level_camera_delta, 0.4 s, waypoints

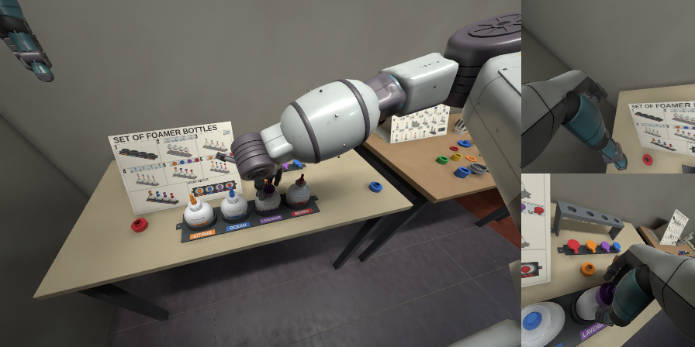R 26 460 410, 1 100 -1, 51 0 86, 62, tips 21 16 153, 34 98 154, 9 99 154. L -431 80 391, 1 100 -1, 72 -1 -70, 119, tips 21 14 152, 30 -130 154, 6 -130 154. Base. Head -14 44. Camera 582, 0 69 72, 100 0 0

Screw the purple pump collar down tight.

R501500500500405501504t500498500i500502500m500502500 L501500500500500500500 B500500500
